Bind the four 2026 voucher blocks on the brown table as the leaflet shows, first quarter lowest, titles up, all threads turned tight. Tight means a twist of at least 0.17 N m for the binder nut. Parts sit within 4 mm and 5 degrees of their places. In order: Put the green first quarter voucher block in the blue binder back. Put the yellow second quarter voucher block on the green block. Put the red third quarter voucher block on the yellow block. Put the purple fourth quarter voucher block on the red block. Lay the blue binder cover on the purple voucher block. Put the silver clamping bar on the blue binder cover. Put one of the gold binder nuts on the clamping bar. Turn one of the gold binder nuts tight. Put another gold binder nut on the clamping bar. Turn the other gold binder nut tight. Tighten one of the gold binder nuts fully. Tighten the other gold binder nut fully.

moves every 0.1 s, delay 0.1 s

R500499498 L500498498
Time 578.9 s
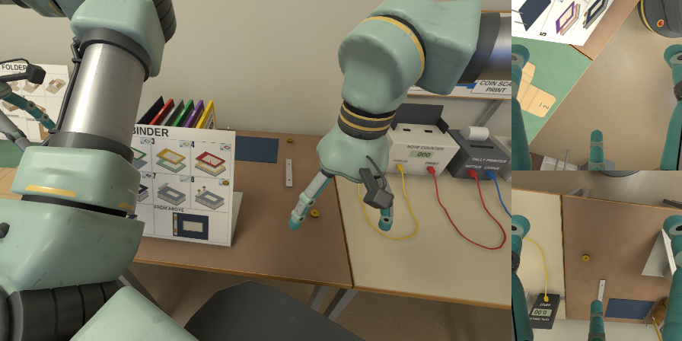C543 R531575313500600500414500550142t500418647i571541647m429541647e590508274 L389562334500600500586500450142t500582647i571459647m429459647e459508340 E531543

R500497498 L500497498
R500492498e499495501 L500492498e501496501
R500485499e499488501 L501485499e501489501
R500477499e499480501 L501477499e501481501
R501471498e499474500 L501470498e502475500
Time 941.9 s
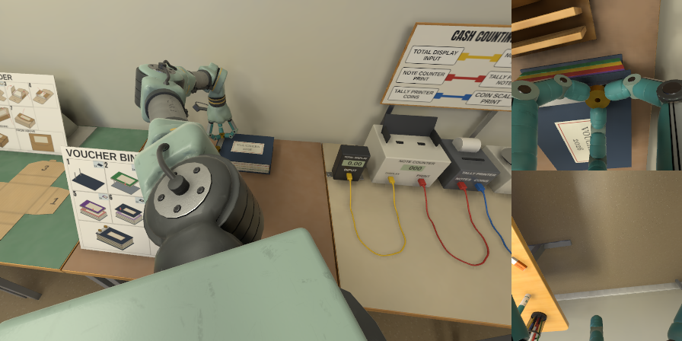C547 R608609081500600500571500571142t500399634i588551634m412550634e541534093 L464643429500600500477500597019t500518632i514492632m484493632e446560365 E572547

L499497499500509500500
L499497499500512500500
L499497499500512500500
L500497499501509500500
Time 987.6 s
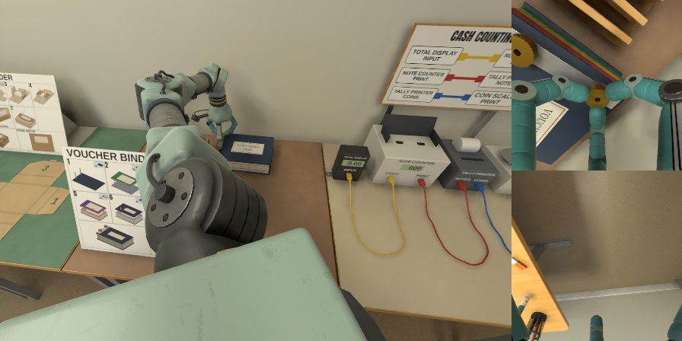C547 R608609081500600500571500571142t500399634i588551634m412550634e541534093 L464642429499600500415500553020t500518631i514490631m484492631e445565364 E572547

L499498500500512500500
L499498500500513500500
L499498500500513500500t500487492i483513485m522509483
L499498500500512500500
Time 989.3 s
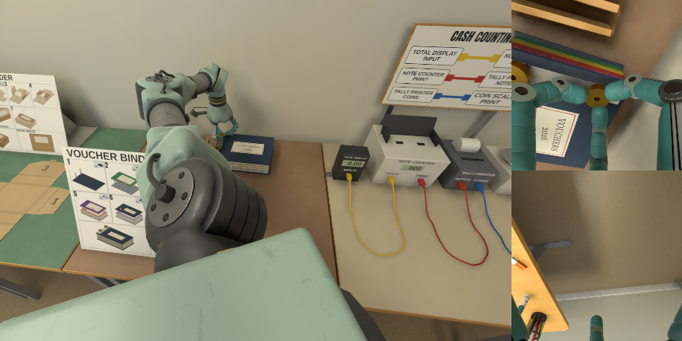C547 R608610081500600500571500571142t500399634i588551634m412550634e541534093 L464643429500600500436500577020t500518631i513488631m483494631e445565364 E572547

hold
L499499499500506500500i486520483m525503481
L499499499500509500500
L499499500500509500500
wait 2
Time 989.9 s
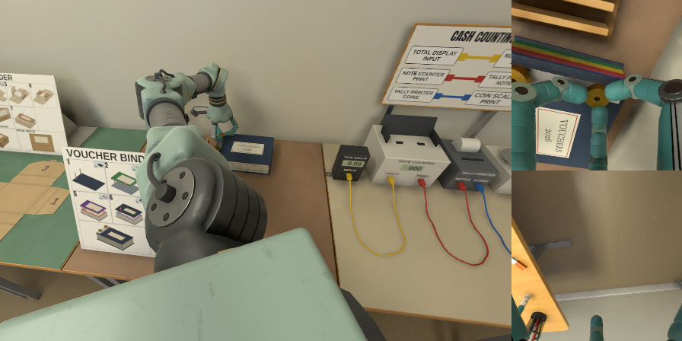C547 R608610081500600500571500571142t500399634i588551634m412550634e541534093 L464643429500600500440500580020t500518631i513488631m483494631e445565364 E572547

hold
Li486521483m525502481
hold
L499499499500499500500t500494496i491511492m514503491
L499498499500493500500t500501500i499500500m500501500
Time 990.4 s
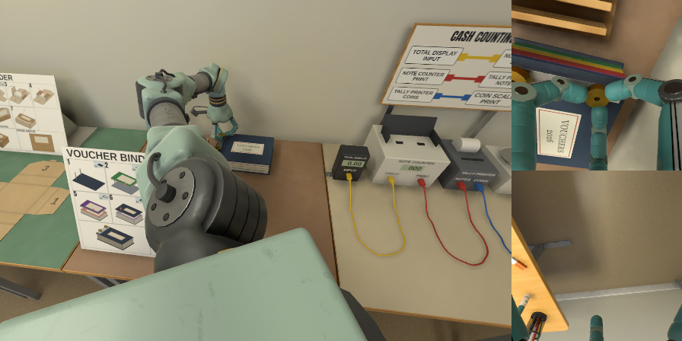C547 R608610081500600500571500571142t500399634i588551634m412550634e541534093 L464643429500600500441500581020t500518631i514489631m483494631e445565365 E572547

L499498499500491500500t500502500i501499500m499499500
L499498500500492500500t500503500i502498500m497498500
Lt500504500i503498500m497498500
Lt500503500i503498500
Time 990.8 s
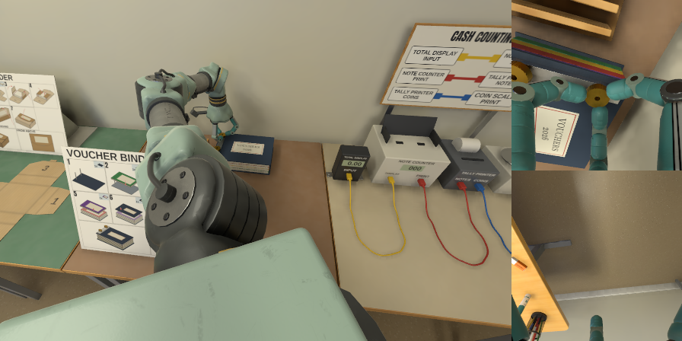C547 R608609081500600500571500571142t500399634i588551634m412550634e541534093 L464642429499600500435500576023t500520631i515488631m482493632e445565364 E572547

Li503499500m498498500
L499499499t500501501i503500501m499497501
Li503501501m499497501
Li503501501m500497501
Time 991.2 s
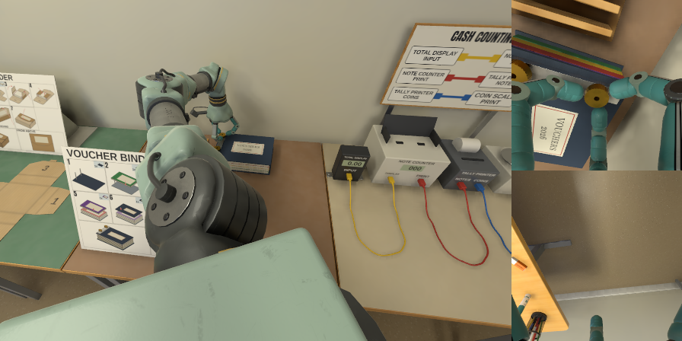C547 R608609081500600500571500571142t500399634i588551634m412550634e541534093 L464642429499600500434500575030t500523631i518486631m479491632e445565365 E572547

Lt500504501i505499501m497497501
Lt500510503i510496503m491494503
Lm492495502
hold
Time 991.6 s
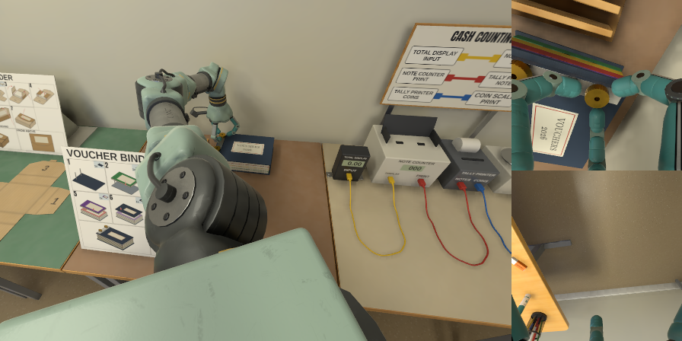C547 R608609081500600500571500571142t500399634i588551634m412550634e541534093 L464642429499600500434500575038t500528633i523486633m477487633e445565364 E572547

hold
Lm499499500
L499497500
L499488500
L500476500
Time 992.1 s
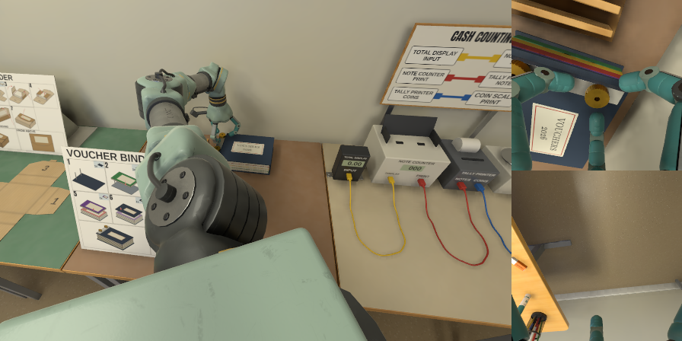C547 R608610081500600500571500571142t500399634i588551634m412550634e541534093 L464642429499600500434500575051t500534635i529483635m471483635e445565364 E572547

L500462499
L500451499
L499444499e491485497
L499443499e493485497
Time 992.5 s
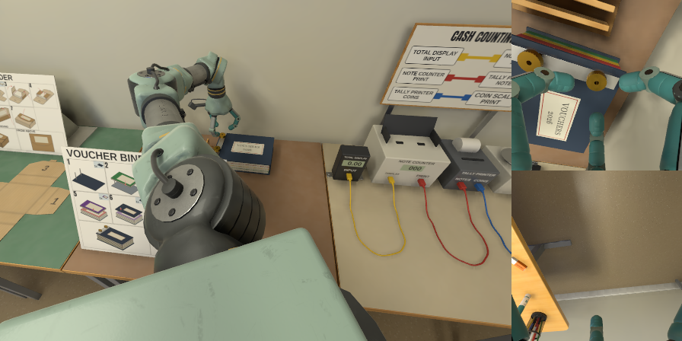C547 R608609081500600500571500571142t500399634i588551634m412550634e541534093 L464632429499600500434500575052t500534635i529483635m471483635e443561364 E572547

L499449499e496489498
L499458499500500500500e498489500
L500473500
L500486500
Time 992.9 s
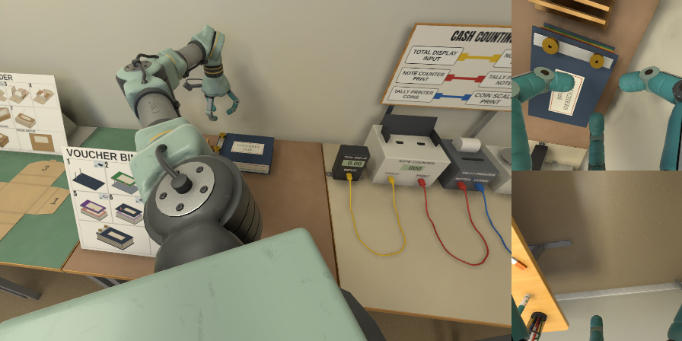C547 R608609081500600500571500571142t500399634i588551634m412550634e541534093 L464615429500600500434500575052t500534635i529483635m471483635e441557363 E572547

hold
hold
hold
hold
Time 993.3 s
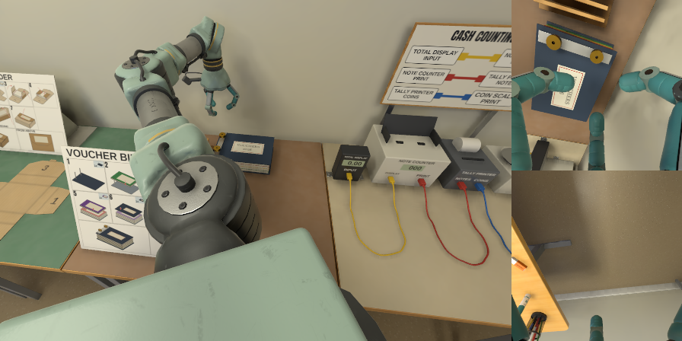C547 R608609081500600500571500571142t500399634i588551634m412550634e541534093 L464612429499600500434500575052t500534635i529483635m471483635e441555363 E572547

hold
hold
hold
hold
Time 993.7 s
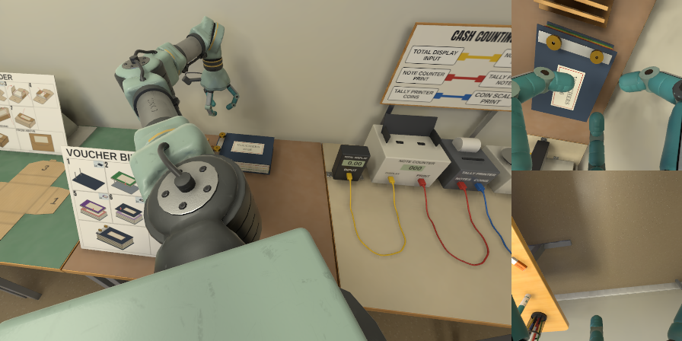C547 R608609081500600500571500571142t500399634i588551634m412550634e541534093 L464612429499600500434500575052t500534635i529483635m471483635e441555363 E572547

hold
hold
hold
hold
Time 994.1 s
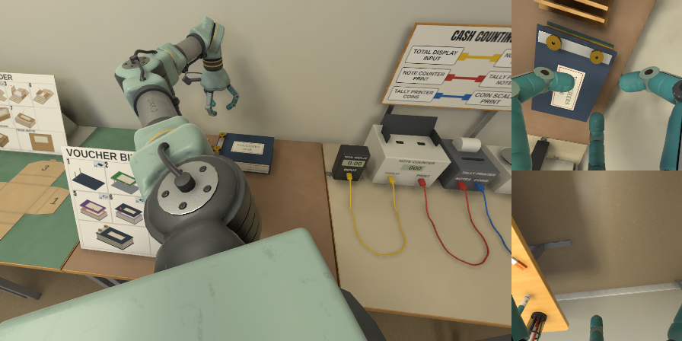C547 R608609081500600500571500571142t500399634i588551634m412550634e541534093 L464612429499600500434500575052t500534635i529483635m471483635e441555363 E572547

done
